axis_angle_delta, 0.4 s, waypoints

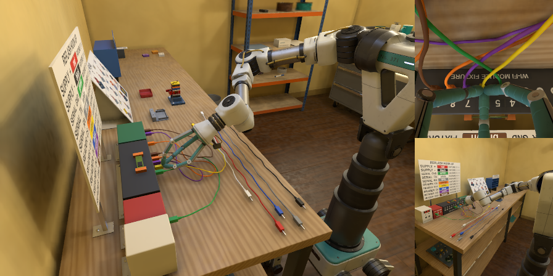R 747 -168 57, 83 0 -56, 28 86 42, 0, tips 0 -7 199, 6 2 199, -2 2 199. Base. Camera 836 505 567, -28 -80 -53, -94 33 0

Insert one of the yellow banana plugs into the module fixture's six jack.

position: 1.5 -0.1 0.4; rotation: -0.18 -0.95 -0.26 0.3; thumb: 0.0 0.7 -0.2; index: -0.9 -0.4 -0.3; middle: 0.8 -0.5 -0.3
base: 0.0 0.0 0.0
